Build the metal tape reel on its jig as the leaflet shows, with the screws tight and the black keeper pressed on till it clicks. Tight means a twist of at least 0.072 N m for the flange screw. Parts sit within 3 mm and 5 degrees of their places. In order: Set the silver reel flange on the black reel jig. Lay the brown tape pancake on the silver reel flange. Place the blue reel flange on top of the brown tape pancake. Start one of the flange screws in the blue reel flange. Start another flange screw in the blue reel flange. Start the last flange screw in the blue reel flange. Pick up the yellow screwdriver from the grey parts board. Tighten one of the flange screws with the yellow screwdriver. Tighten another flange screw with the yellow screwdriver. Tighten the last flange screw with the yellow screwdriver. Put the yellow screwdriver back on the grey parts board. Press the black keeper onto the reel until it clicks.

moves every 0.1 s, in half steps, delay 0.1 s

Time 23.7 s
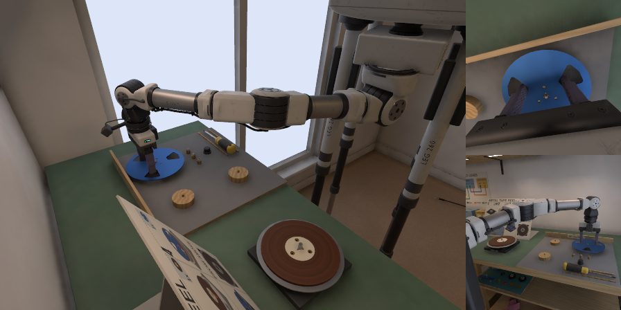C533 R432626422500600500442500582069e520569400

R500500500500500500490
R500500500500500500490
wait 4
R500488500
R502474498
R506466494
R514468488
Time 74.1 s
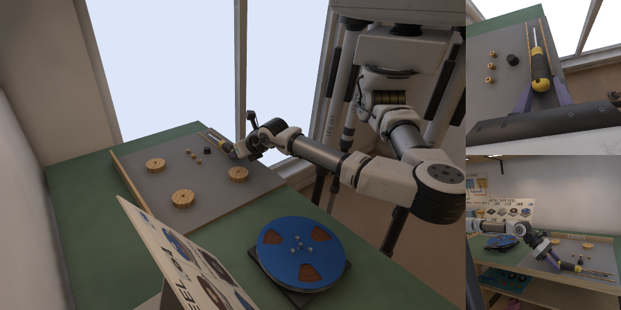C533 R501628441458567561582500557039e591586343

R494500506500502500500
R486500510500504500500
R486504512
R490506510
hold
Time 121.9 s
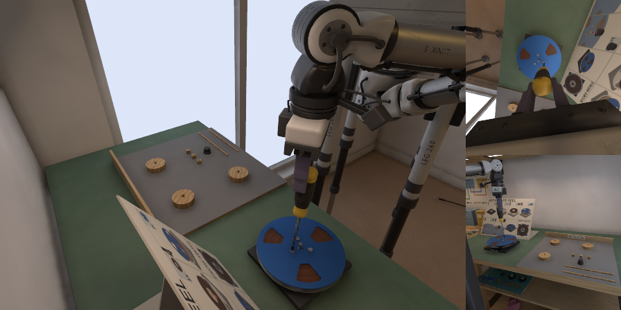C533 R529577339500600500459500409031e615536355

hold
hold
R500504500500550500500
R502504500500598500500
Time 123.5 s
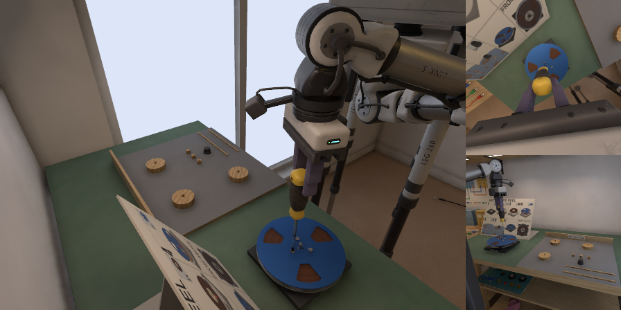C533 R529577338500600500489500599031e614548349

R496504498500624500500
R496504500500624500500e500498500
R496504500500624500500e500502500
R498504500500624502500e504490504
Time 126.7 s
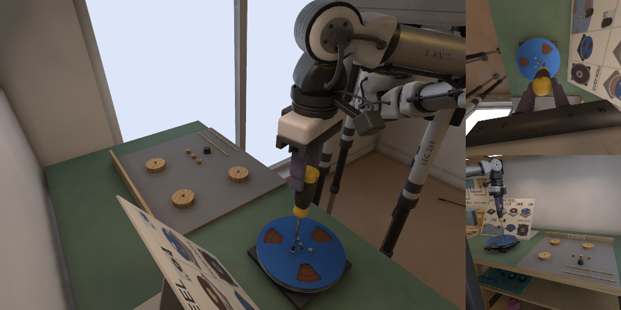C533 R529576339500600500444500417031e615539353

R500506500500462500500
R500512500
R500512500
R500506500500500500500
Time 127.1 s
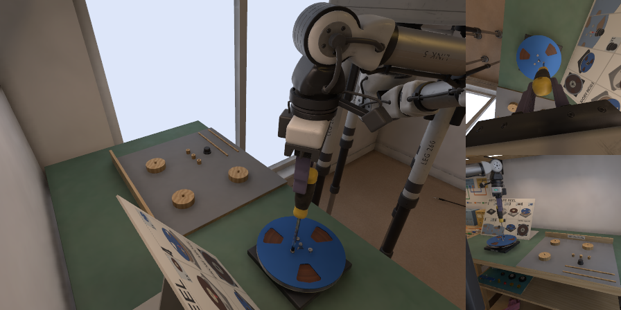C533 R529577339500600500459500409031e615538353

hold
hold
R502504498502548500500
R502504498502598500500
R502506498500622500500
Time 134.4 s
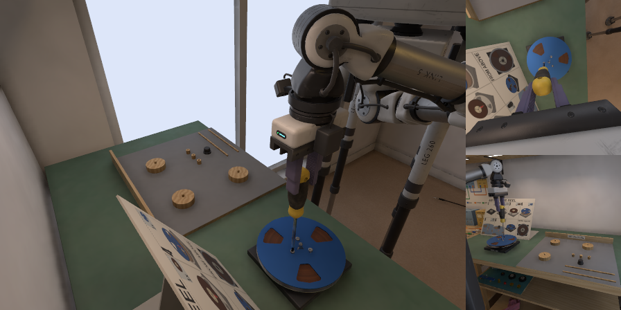C533 R528577338500600500588500547031e612549348

R498506502500626500500e500502500
R498506502500616500500e500502500
R498500500500564500500
R498494498500500502500
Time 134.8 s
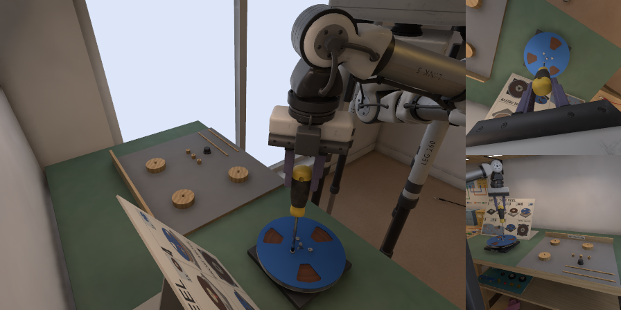C533 R528577338501600500593500464031e612549348

R500492498500438502500
R500492498498398502500e514460518
R500498498498378500500
R502500496500374500500
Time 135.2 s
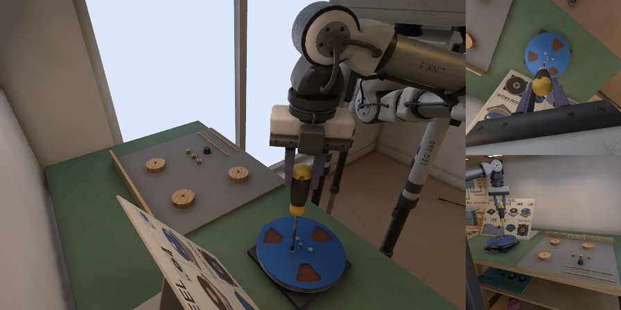C533 R528576338500600500600500505031e614542351

R502500496500374500500e506486508
R504498498500376500500e504496502
R502500500500376500500e502504498
R504500500500374500500e504496502
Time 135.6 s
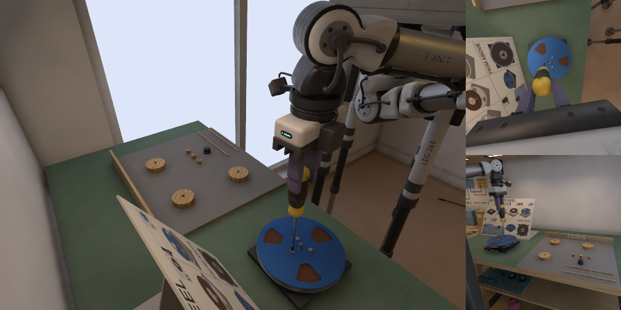C533 R528576337500600500567500574031e615540352

R502500500500374500500e504498502
R504498500498374500500e502500500
R504498502498374500500e502498502
R502500502500374500500e502504498
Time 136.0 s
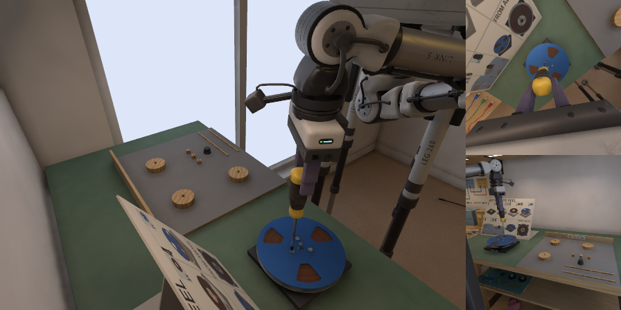C533 R529576337499600500484500599031e615540353

R502500502500374500500e500498500
R500500502500374500500e498502498
R500500504500374498500e500492504
R500500504500374500500e498498502
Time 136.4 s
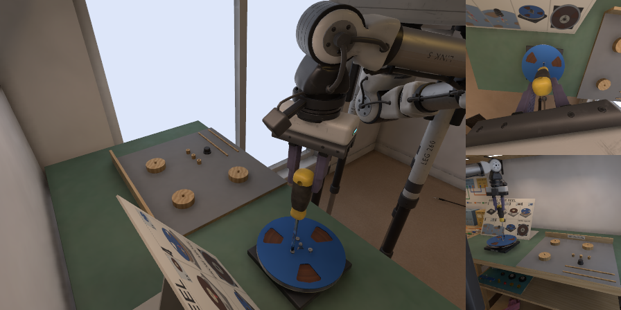C533 R529576338500600500413500550031e616539353

R500498502498374500500e500494504
R500500502500374500500e498504498
R498498502500374500500e496498500
R498500502500380500500e494508494
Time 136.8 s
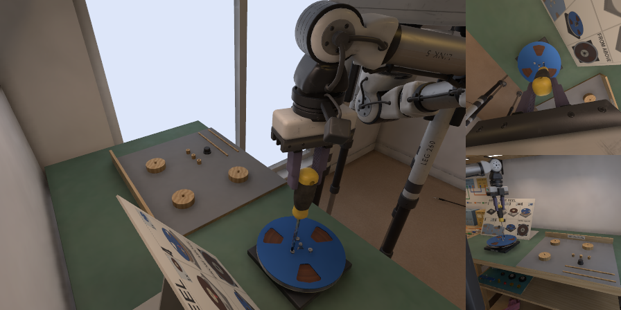C533 R529576338500600499407500463031e616539353

R498500502500402498500e496502498
R498502502500428500500
R498506500500460500500
R500512500
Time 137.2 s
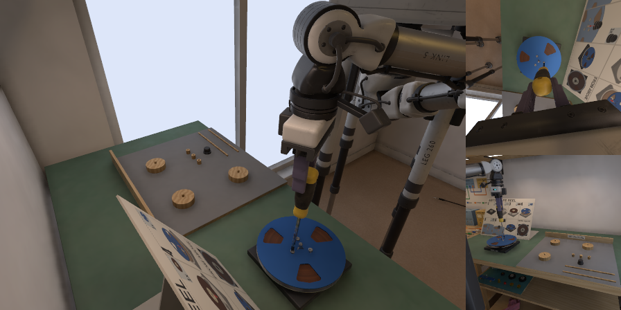C533 R529577339500600500453500412031e615539353

hold
hold
hold
R500512500500490498500
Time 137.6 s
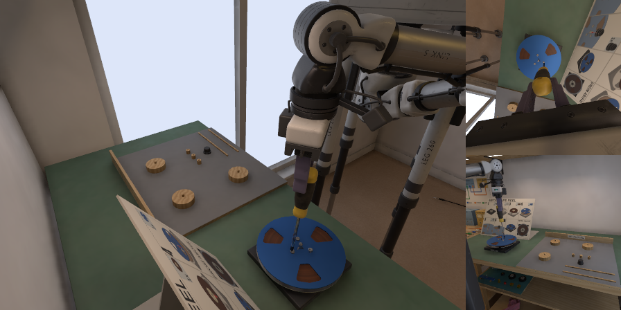C533 R529577339500600500459500409031e615538353

R500508500500480498500
R500502498502482498500
R500490498502490500500
R500472500
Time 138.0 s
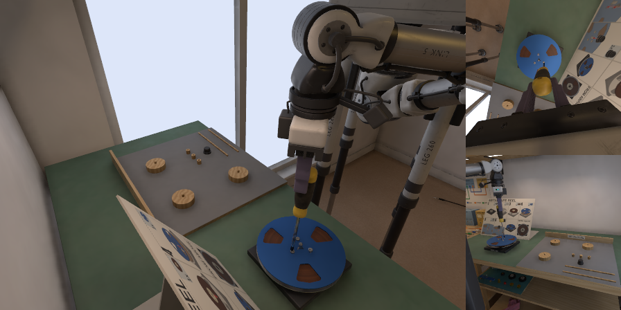C533 R528576339500600500470500405031e615537354

R500454500
R500454500500500500500e488488506
R500464498
R500480498
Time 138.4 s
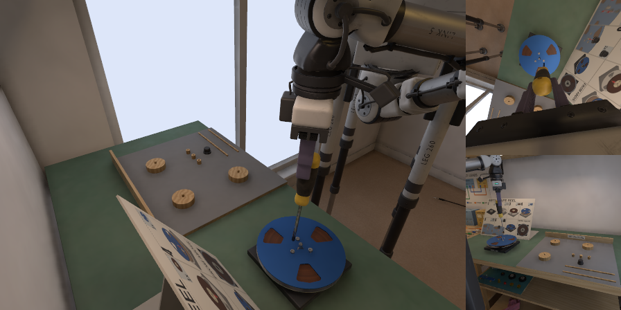C533 R528569339500600500470500405031e614534356

hold
hold
hold
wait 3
R500516502
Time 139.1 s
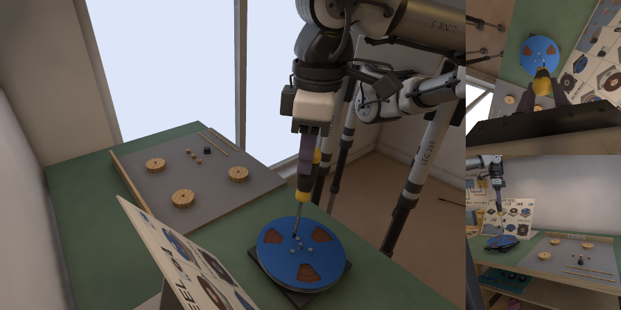C533 R528567338500600500470500405031e613534356

R502532502500502500500
R502538502500504500500
R502534500500504500500
R502526500
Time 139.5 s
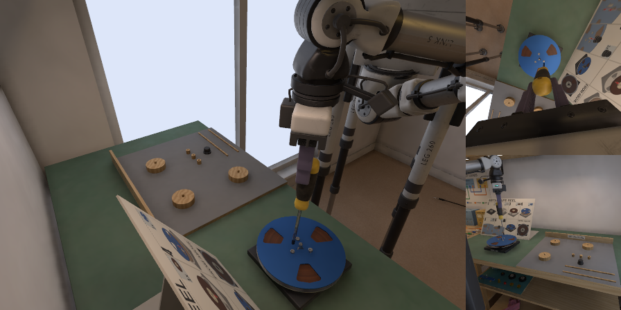C533 R529573339500600500468500405031e615536355

R502520500500502500500
R502514500
R500514500
hold
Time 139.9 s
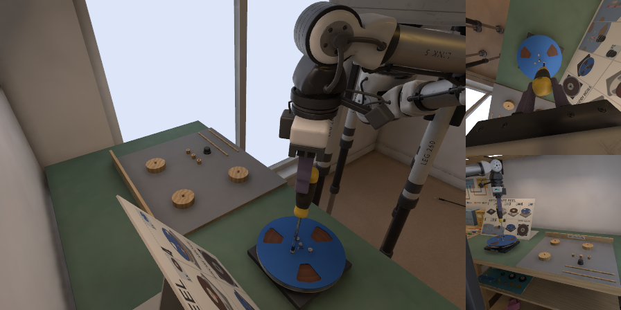C533 R529577339500600500467500405031e616537354

hold
R500502500500546500500
R502502498500592500500
R502502496500614500500
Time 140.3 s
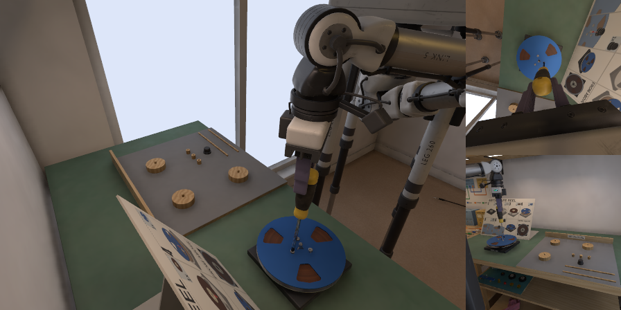C533 R529577339500600500449500414031e616539353

R502502496500616500500e494544478
R500502496500618500500
R500502496500618500500
R498502496502618502500e500512496
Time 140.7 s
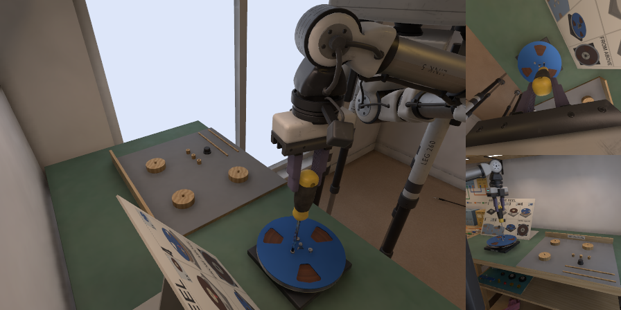C533 R529577338501600499402500479031e614547349

R498502496502608502500
R500496498500558502500
R500490500500496500500
R500488502500436500500
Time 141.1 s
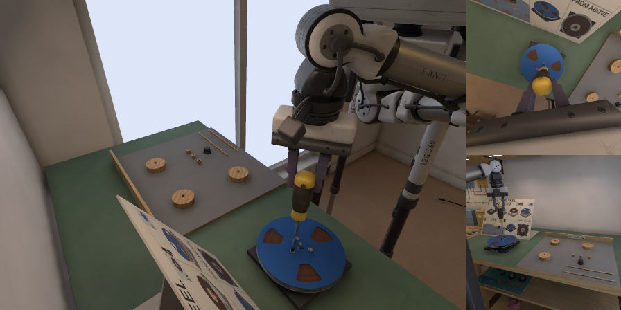C533 R529577338500600500405500531031e614548349

R500494504498398500500
R500498504498378500500e508472512
R500500504500376500500
R500500502500374500500
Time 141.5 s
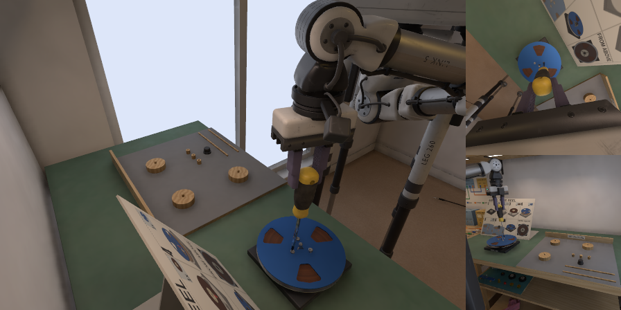C533 R529576338500600499407500464031e615543351

R500500502500378500500
R500498502500402500500e502470518
R498500502500432500500e500494504
R498506500500464500500
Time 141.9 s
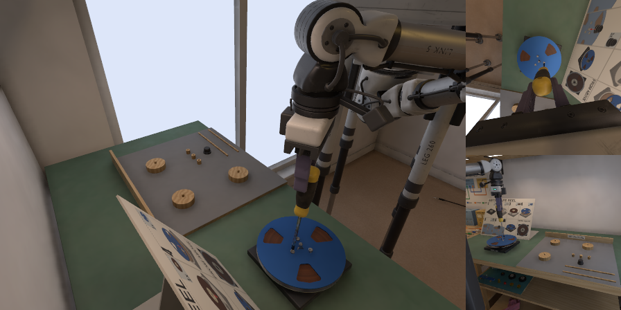C533 R529576339500600500458500409031e616536355

R500512500
R500510500
hold
R500504500500500500500
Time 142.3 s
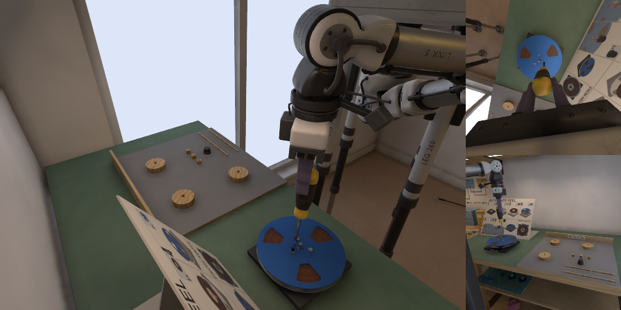C533 R529577339500600500467500405031e616537354

hold
R500504500500508500500
R500504500500546500500
R502504498500590500500
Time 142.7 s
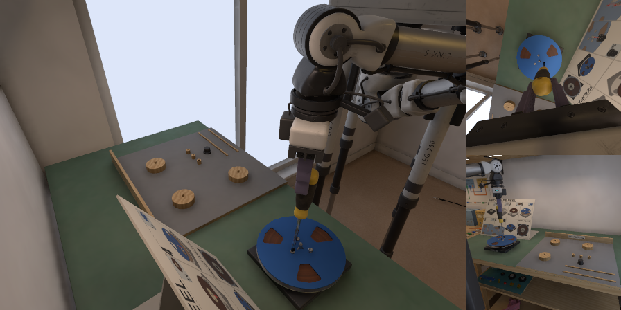C533 R529577339500600500463500407031e616537354

R502504498502614500500e496548476
R502504496502620500500
R500504496502620500500
R500504496502620502500
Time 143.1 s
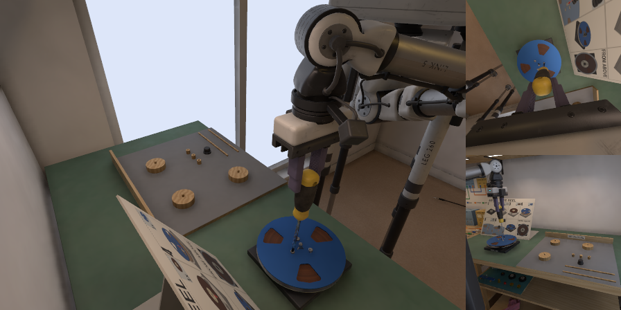C533 R529577338500600499408500460031e615544350

R500504496500620502500e498516492
R498504496502620502500
R498504498502620500500e500504498
R496504498500620500500e500502500
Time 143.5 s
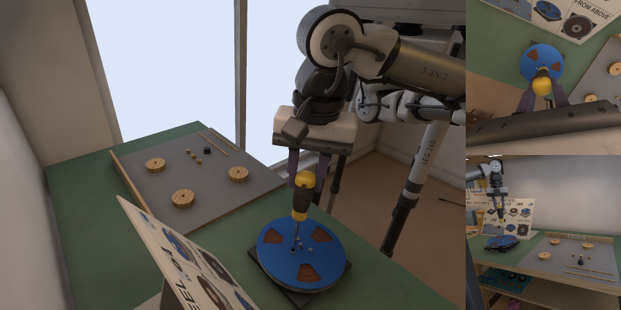C533 R529578338500600500409500542031e614549348

R496504498502620502500e498506498
R496504498502620502500e500502500
R496504500502620502500
R496504502500618502500e500498500
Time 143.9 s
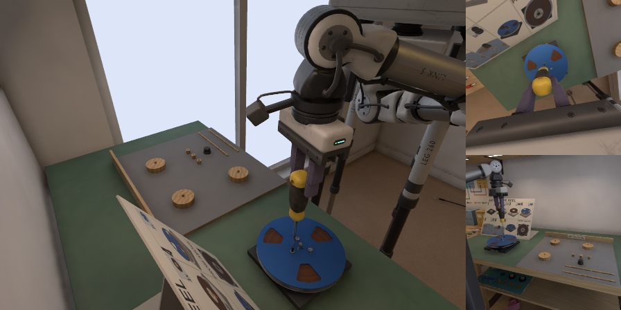C533 R529578337500600500471500596031e613549348

R496504500502618500500e498504498
R496504500502620500500e500490504
R498504502502620500500
R498504502500618500500e500500500
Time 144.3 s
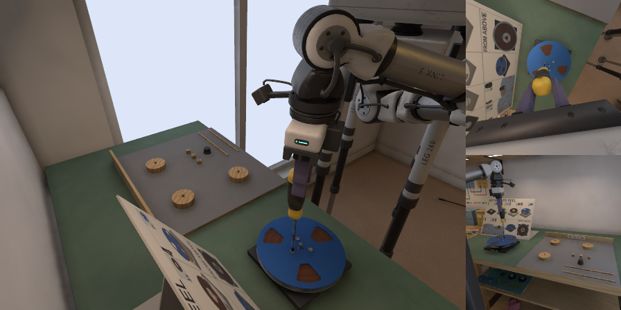C533 R528578338500600500552500586031e613548348

R498504502500612500500e500498500
R498504502500602500500
R500504502500588500500e500502500
R500504502500576500500e504492504
